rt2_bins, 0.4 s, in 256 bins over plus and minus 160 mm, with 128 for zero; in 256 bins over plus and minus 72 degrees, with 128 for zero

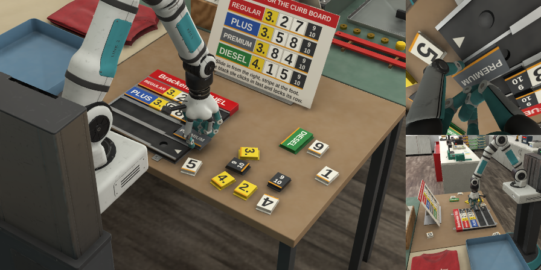R 461 -68 35, 1 0 -100, 100 -3 1, 51, tips 0 -41 149, -20 7 93, 16 24 147, -19 23 147, 13 4 121. Base. Camera -823 -895 1280, 65 42 -63, 54 -84 0

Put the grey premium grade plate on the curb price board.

0 128 128 128 128 128 128 167 128 115 129 128 128 128 131 137 129 125 137 130 128 128 128 128 128 128
